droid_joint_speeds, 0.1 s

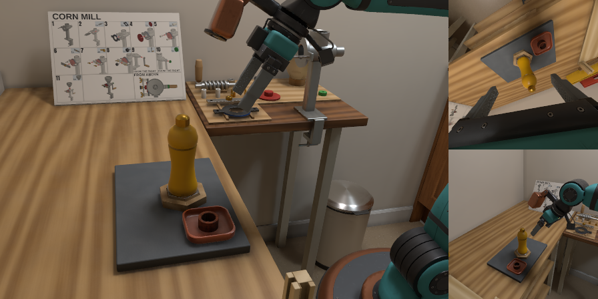R joints -1 -19 107 2 61 6, 570 18 230, 51 4 -86, 7 99 9, 110. Camera 697 670 454, -13 -88 -45, -99 13 4

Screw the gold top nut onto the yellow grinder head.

[0.00, -0.03, 0.03, 0.02, -0.03, -0.38, 0.00]
